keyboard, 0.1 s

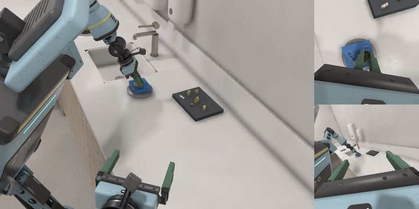R -6 517 475, 26 7 96, 97 -1 -26, 110. L -37 854 1279, 49 87 -2, -5 1 -100, 15. Base. Camera 917, 3 61 79, 100 -5 0

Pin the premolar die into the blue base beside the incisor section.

L> f1 x15
